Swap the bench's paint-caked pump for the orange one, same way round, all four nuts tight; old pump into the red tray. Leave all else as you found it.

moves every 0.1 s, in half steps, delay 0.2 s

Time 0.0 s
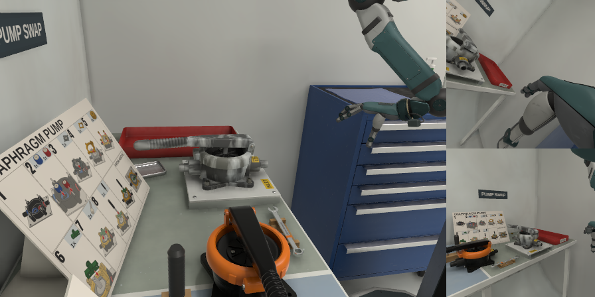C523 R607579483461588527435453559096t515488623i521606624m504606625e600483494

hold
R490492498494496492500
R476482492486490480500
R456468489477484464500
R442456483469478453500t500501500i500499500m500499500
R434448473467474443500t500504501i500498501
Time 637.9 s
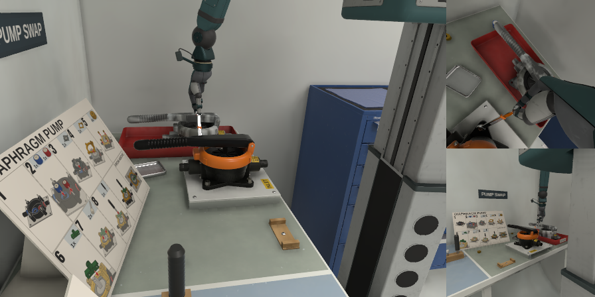C523 R484575503516581444474558577000t514544622i517552624m507545563e522437491

R613504436496616500500
R583504439496590500500
R534498471498540498500
R506492504498504498500
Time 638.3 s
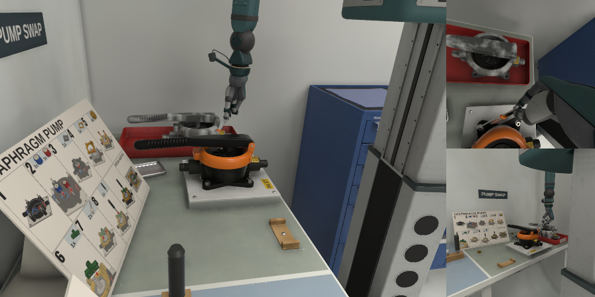C523 R509575495463580452545560566000t514544622i517552624m507545563e526429495

R504482520i506469480
R483480538500472498500
R431486567498430496500
R383494574498398496500
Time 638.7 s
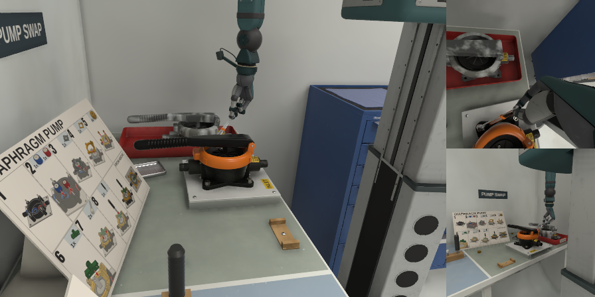C523 R511573496460580454549560563000t514544622i517552624m507545563e527427495

R359496552500386496500
R354498519500386500500
R358498484500386502500
R365500452500386502500
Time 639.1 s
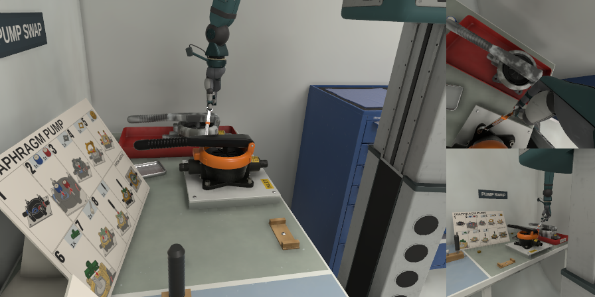C523 R489572507502580439498561580000t514544622i517552624m507545563e526432496

R375500426500386502500
R392500402500386502500
R416500379500386502500t503521490
R448500395500410502500
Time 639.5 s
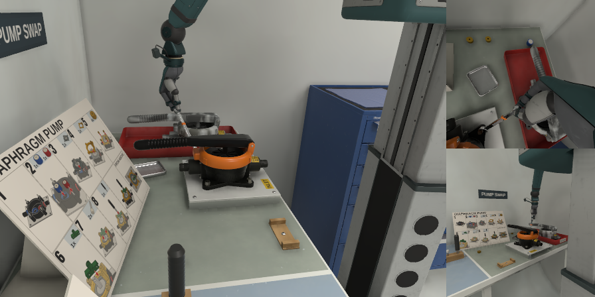C523 R464572497546579460440561552000t514544622i517552624m507545563e517447485

R479500442500454502500
hold
hold
hold
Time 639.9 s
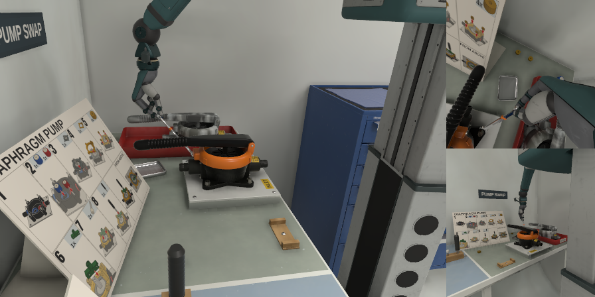C523 R455572482559580488422560516000t514544622i517552624m507545563e513455471

hold
R504514502498506494500
R508528508496510488500
R512530508498508490500
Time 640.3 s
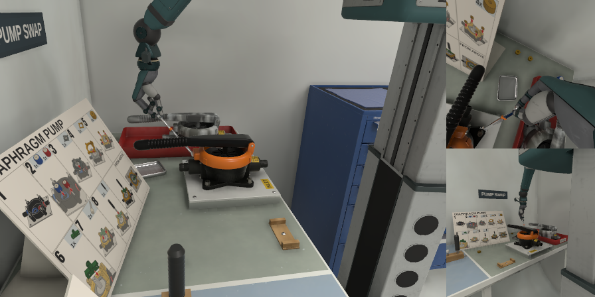C523 R455572482559580488422560517000t514544622i517552624m507545563e513454471

R514522504500506496500
R516508510500510502500
R518500524502522504500
R535490553504550508500
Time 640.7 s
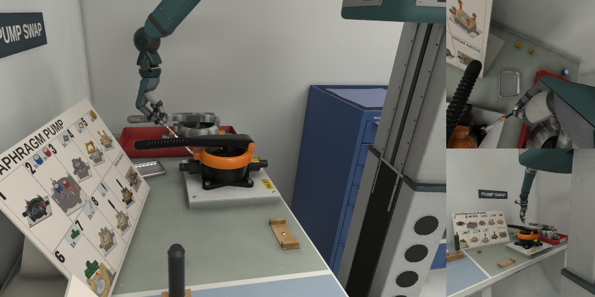C523 R458577483562576483427565521000t513544622i517552624m507545563e513462472

R563490577504578510500
R594490586504600510500
R615494576502610508500
R627498556500614504500
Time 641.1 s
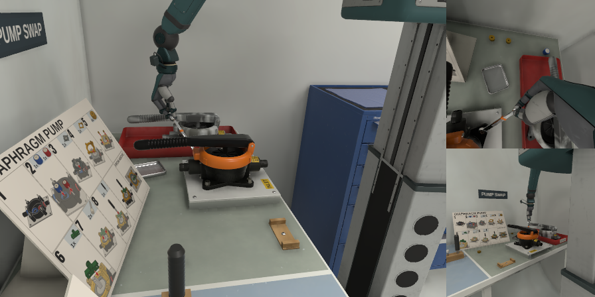C523 R466576494546580462438560551000t513544622i517552624m507545563e515451480

R631506532496616500500
R628506504496616498500
R628506474496616500500
R619504448496616500500
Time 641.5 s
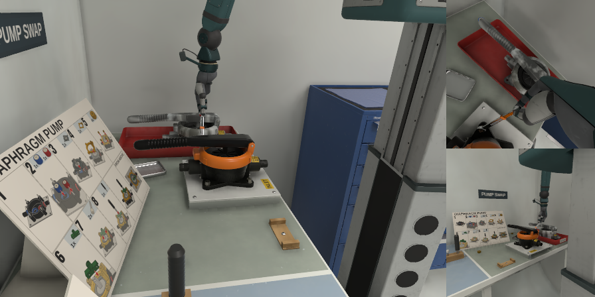C523 R490575504502581441494559581000t514544622i517552624m507545563e523436493

R601504432496608500500
R557500453498564500500
R520496486
R502486514498498498500
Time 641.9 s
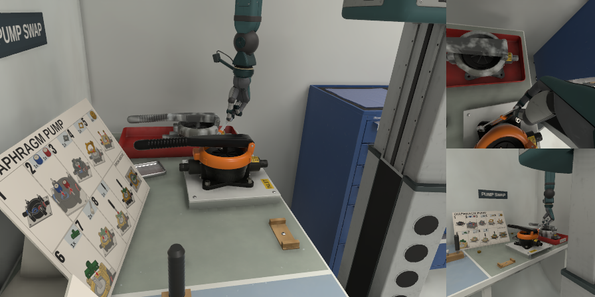C523 R511576494458580456552560560000t514544622i517552624m507545563e526429494

R498480528498488498500
R459482555498452496500
R405490576498412496500
R369494568500390498500
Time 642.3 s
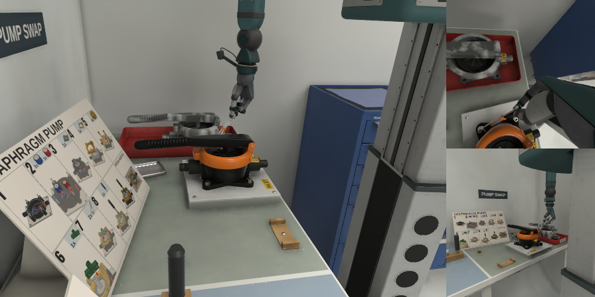C523 R511574496459580456552560560000t514544622i517552624m507545563e527426495

R353496539500384500500
R350498501500384500500
R355500469500386500500t504521491
R367500440500386502500
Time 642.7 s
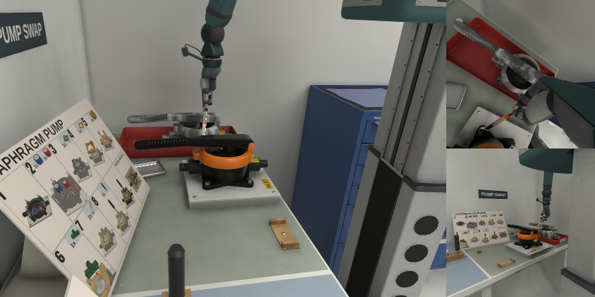C523 R486572508506580440494561579000t513544622i517552624m507545563e525433495

R382502414500386502500
R402502390500386502500
R430502381500394502500
R463500417500432502500
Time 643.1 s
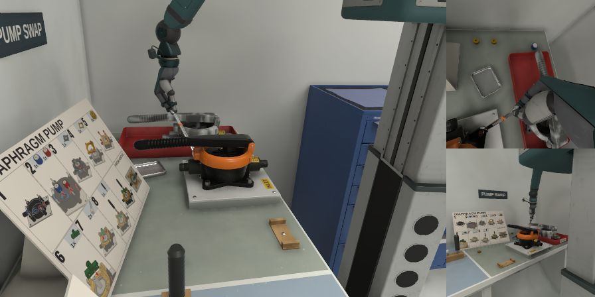C523 R461572495548579463438561549000t514544622i517552624m507545563e517449483

R489500466500474502500
hold
hold
hold
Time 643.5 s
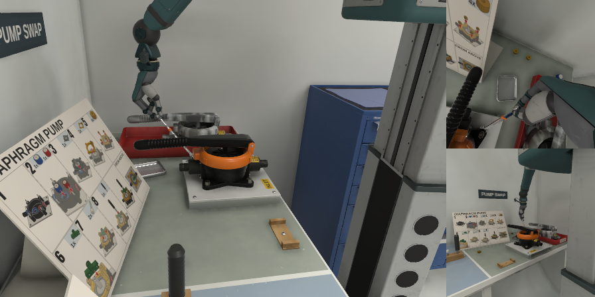C523 R455572482558580485423560520000t514544623i517552624m507545563e513456472

hold
R506510500498500494500
R514520504496500490500
R516524502498500492500
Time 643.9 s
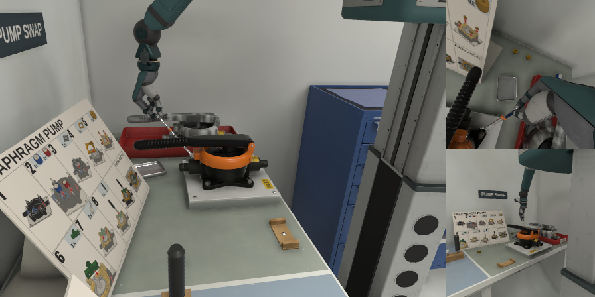C523 R455572482558580485423560520000t514544623i517552624m507545563e513455472

R514522502500502496500
R514512510500510500500
R518502526502524502500
R533492553504550506500
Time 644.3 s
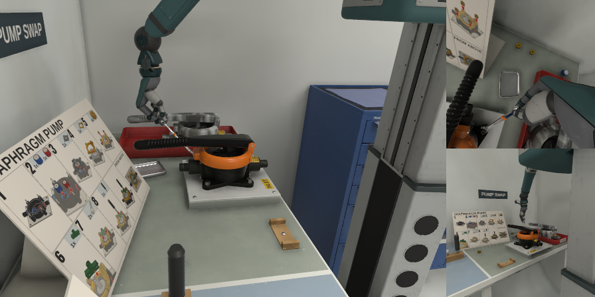C523 R458577483562577483426564520000t513544622i517552624m507545563e513461472

R559488577504576510500
R588488586504598510500
R611492576502610508500
R623498556500616504500
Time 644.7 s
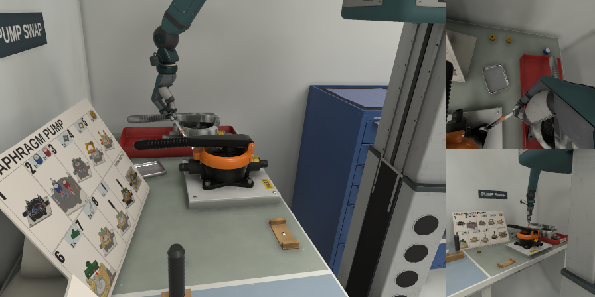C523 R466576494547580462438560550000t514544622i517552624m507545563e515451480

R627502532498616500500
R630506506496616500500
R626506478496614500500
R617504452496614500500
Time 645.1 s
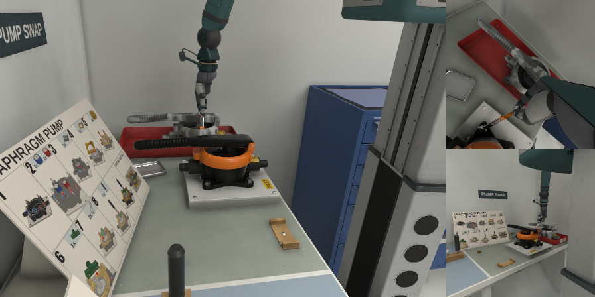C523 R490575503501581441495559581000t514544623i517552624m507545563e523436493

R599502434496608500500
R557498453498566500500
R520494486
R506488512
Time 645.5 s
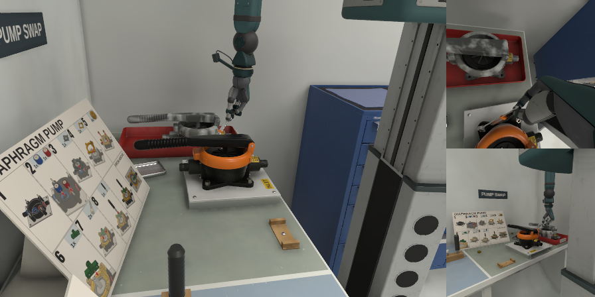C523 R509576496462580453547560564000t514543623i517552624m507545563e526429494

R500482528498490498500
R457480553500452496500
R403486574500410496500
R367494566500388496500
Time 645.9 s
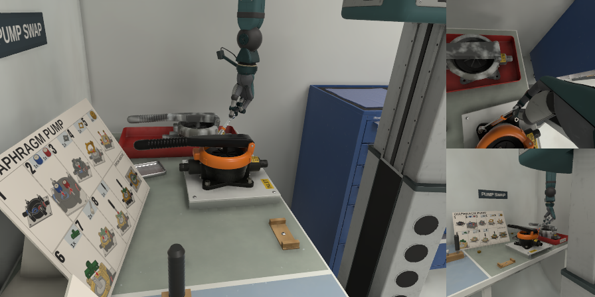C523 R511573497460580455551560561000t514543623i517552624m507545563e527426495

R357500539500386498500
R354502503500386500500
R357498467502384502500
R367498436502384502500
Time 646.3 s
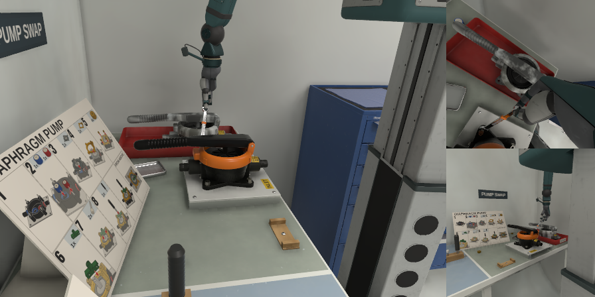C523 R486572508505580440494561579000t514543623i517552624m507545563e525433495

R382500412500384502500
R402504392500386500500
R432502383500394502500
R465500419500432502500
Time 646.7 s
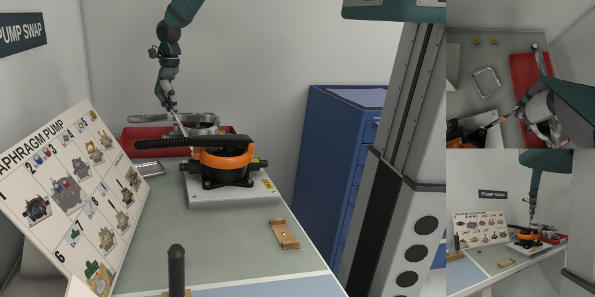C523 R461572495548580463437561549000t514543623i517552624m507545563e517448483

R489500466500474502500
hold
hold
hold
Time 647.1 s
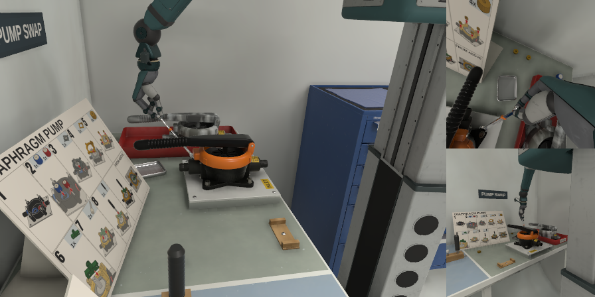C523 R455572482558580485423560520000t514543623i517552624m507545563e513455472

hold
R508510502498500496500
R512522506498500490500
R516524506
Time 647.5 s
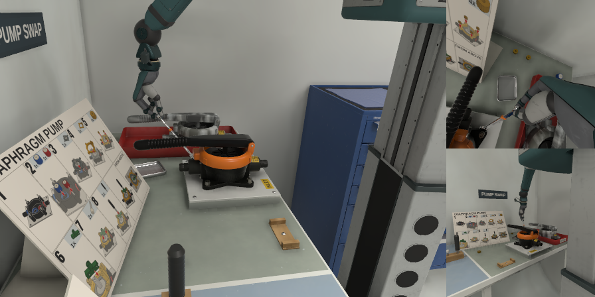C523 R455572482558580485423560520000t514543623i517552624m507545563e513455472

R516518504500502498500
R514510512500510500500
R516504524500522500500
R533498545502544504500
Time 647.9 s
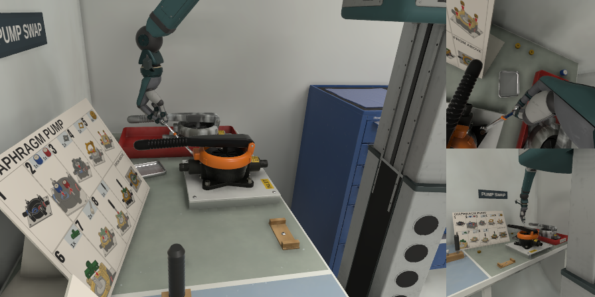C523 R458576483561577484425563520000t514543623i517552624m507545563e513459472

R553496563502564506500
R577494573502582508500
R593496568502592506500
R601502556500596502500
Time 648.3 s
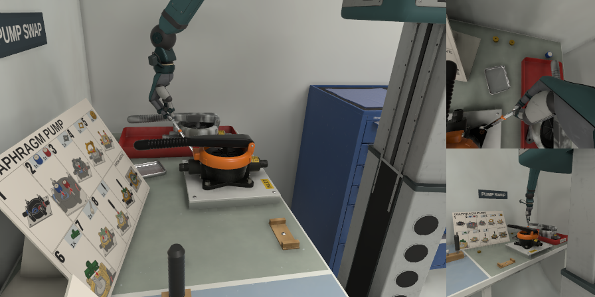C523 R464575493549580465435560546000t514544623i517552624m507545563e515452479

R601504538498590500500
R564504519498556498500
R522500508498518498500
R494490506
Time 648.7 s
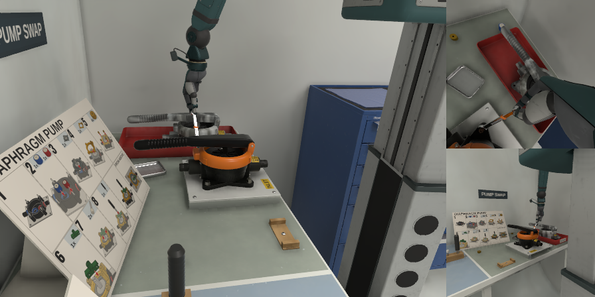C523 R480575503520581445470559575000t514543623i517552624m507545563e521439490

R482480510500492500500
R442482499500462498500
R402492474498426496500
R387500440500408496500
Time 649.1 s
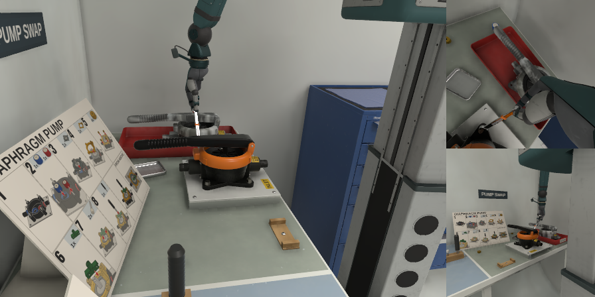C523 R480572505518581444473559576000t514543623i517552624m507545563e522437492

R401502420500406498500
R422502403500406500500
R444500401500412500500
R471500435500444502500
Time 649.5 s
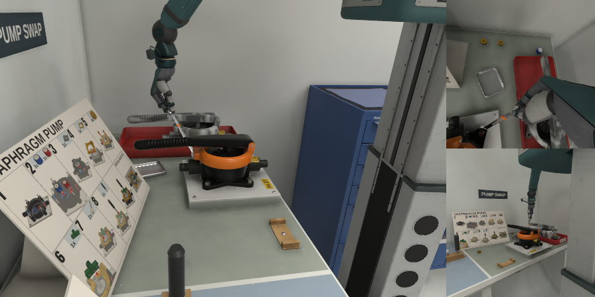C523 R460572493550579466434561545000t514543623i517552624m507545563e516450481

R492500474500478502500
hold
hold
R500500500t505521490i507469479
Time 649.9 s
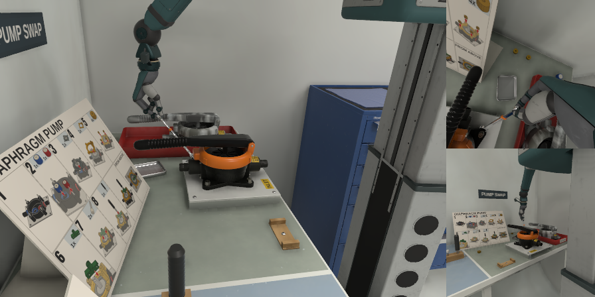C523 R455572482558580485423560520000t514543623i517552624m507545563e513455472

hold
R500508496498496496500
R500520486496484488500
R506528482496482486500
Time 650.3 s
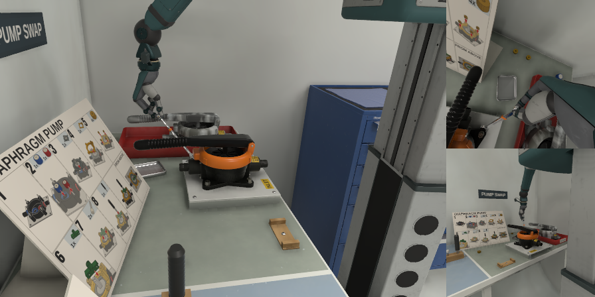C523 R455572482558580485423560520000t514543623i517551624m507545563e513455472

R512526490
R512516494500494498500
R506506490500490500500
hold
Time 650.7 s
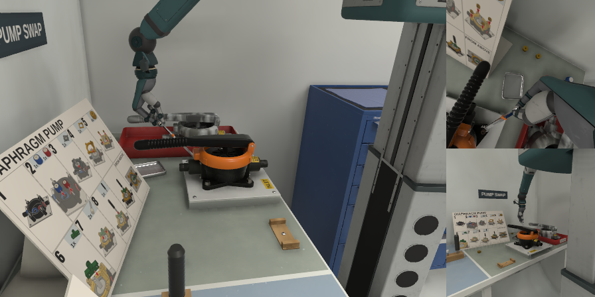C523 R456577480565576489425566512000t514543623i517551624m507545563e513464470

R506504498500500500500
R508504510500510500500
R512504522500518500500
R519500532502528502500
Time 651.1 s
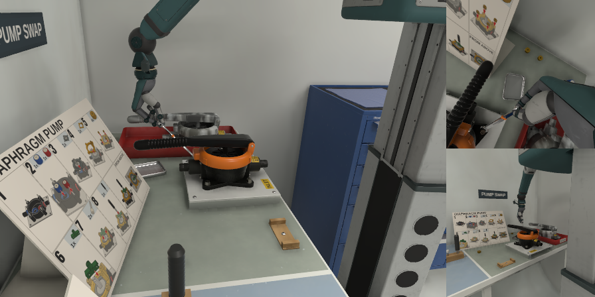C523 R456577479565576491425565509000t514543623i517551624m507545563e513464469

R529498546502540504500
R543496557502552506500
R557494565502562508500
R565496561502566506500
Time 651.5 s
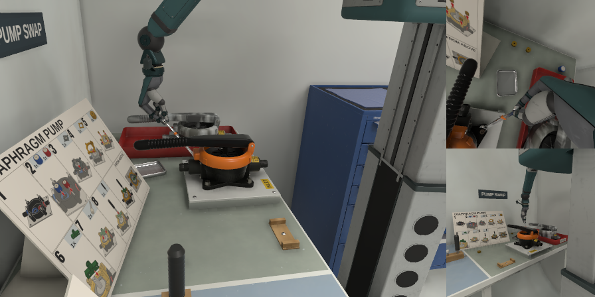C523 R459576487559578478427563527000t514543622i517551624m507545563e514459474

R571498553502568504500
R577502545500570502500
R585504539498574502500
R570504523498558500500
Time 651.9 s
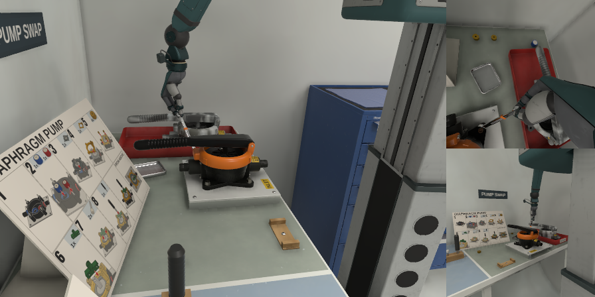C523 R470575498539581456445558559000t514543623i517551624m507545563e517446484

R540506507498530498500
R516506498
hold
hold
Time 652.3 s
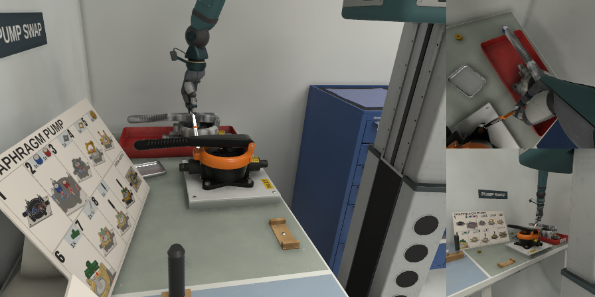C523 R479575503521582446466558574000t514543623i517551624m507545563e521439490

R528506500498516498500
R546506503498534498500
R556506503498542498500
R550506499498538498500
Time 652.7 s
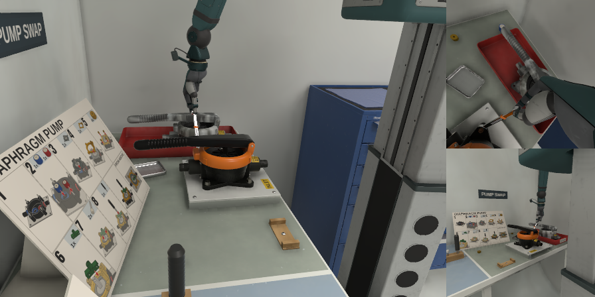C523 R481575503517581445471558576000t514543623i517551624m507545563e521438490

R538506495498526498500
hold
hold
hold
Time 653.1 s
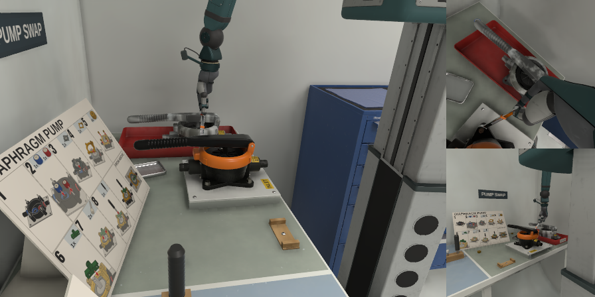C523 R488575504504581442489558581000t514543623i517551624m507545563e524435493

R544508491496532496500
R576508485496560498500
R568510485496550498500
R532508487
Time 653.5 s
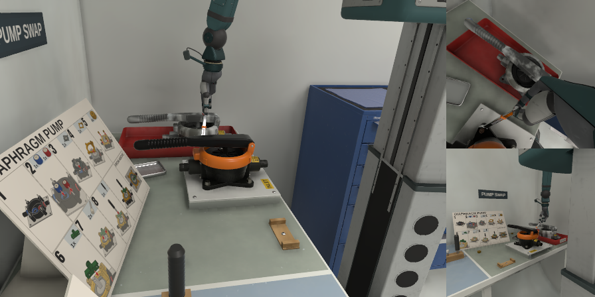C523 R489575504500581441495558581000t514543623i517551624m507545563e524434494

R512506490498504496500
hold
R508506490498498496500
R492506494498484496500
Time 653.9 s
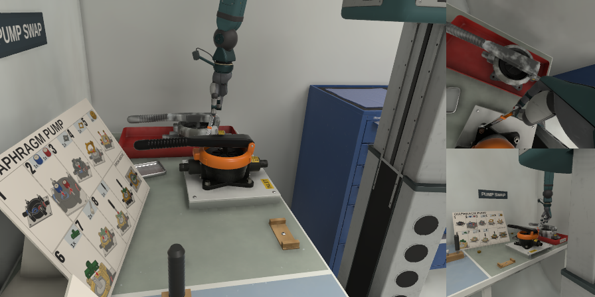C523 R496575503487581442512559580000t514542623i517551624m507545563e526431495

R480504496500472498500
R480502498500476498500
R488498500
R496488506
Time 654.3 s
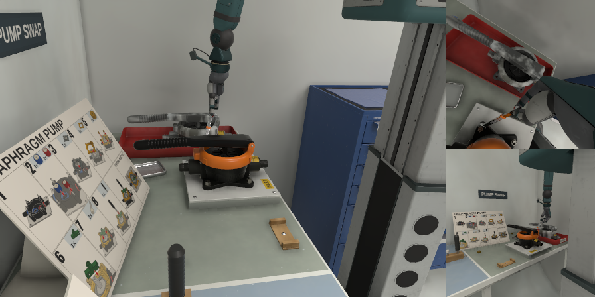C523 R494575504494581441503559581000t514543623i517551624m507545563e525432495

R498480514
R498482514t503522490
hold
hold
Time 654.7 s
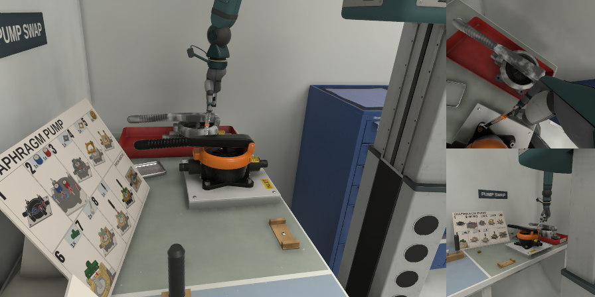C523 R493572505496581441501559581000t515542623i517551623m507545563e526431495

hold
hold
hold
R500498504
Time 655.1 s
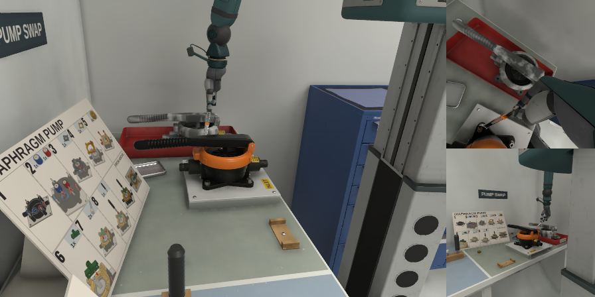C523 R493572506496581441501559581000t515542623i517551623m507545563e526431495

hold
R500500502
hold
hold
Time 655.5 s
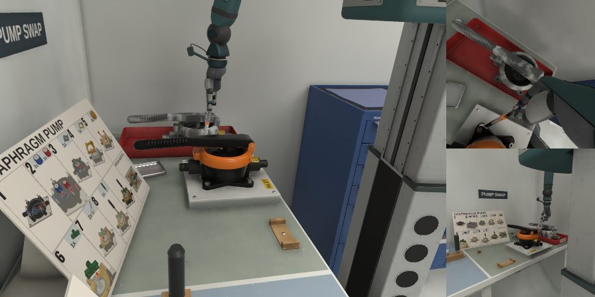C523 R493572506496581441501559581000t515542623i517551623m507545563e526431495

R484484510
R472470522t502522490
R495466540
R533474555498500498500
R559486555498488496500
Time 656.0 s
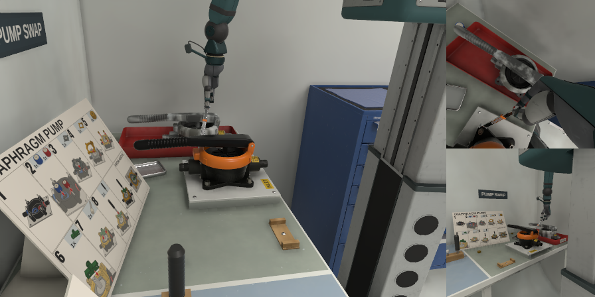C523 R490569508496581441501559581000t515542623i517551623m507545563e526430495

R563496543498472498500
R534500513498444498500
R502500478500422498500
R481506450500420500500
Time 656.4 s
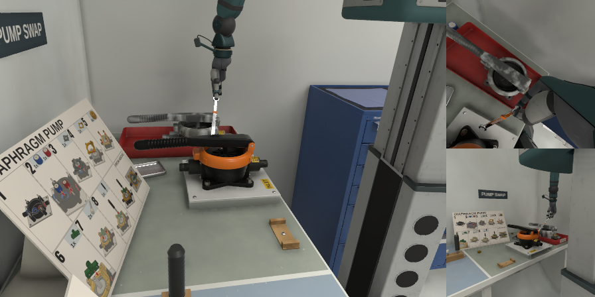C523 R499566519503580440495560580000t515542623i517551623m507545563e533427502

R479516438500432500500
R487520452500460500500
R494520472
R496512490500498500500
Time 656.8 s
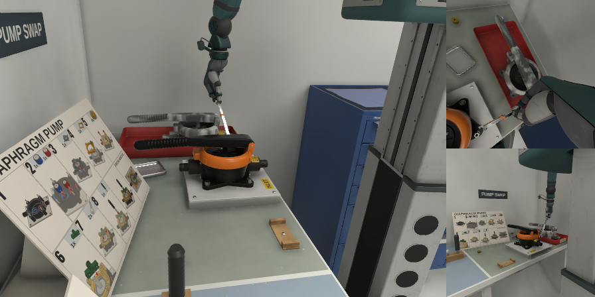C523 R500567513530580448460560569000t515542623i517551624m507545563e529428498

R496504496
hold
hold
hold
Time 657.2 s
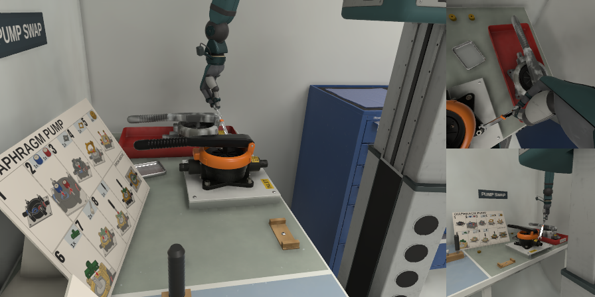C523 R498570508536580452451560563000t515542623i517551624m507545563e527430496

hold
R514504494500502502500
R522508486502502502500t501522490i507469480
R522514484
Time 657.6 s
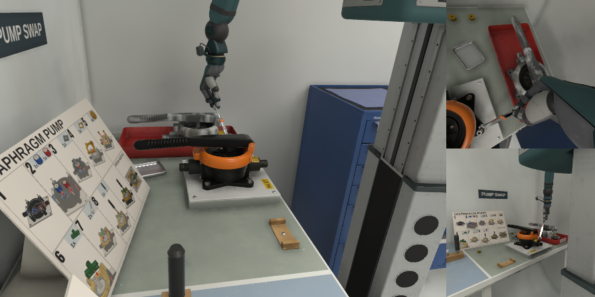C523 R498570507536580452451560564000t515542623i517551624m507545563e527430496

R518516488500502502500
R520512498500510502500
R526504510500522502500
R554498521500548502500
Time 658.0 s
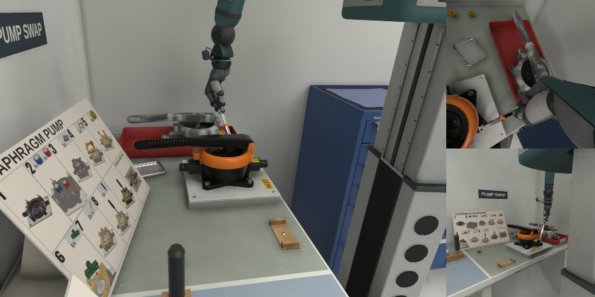C523 R503573505534581452452558565000t514543623i517551624m507545563e527430496

R586498524500574504500
R612502518498596502500
R622504498496606500500
R620504474496610500500
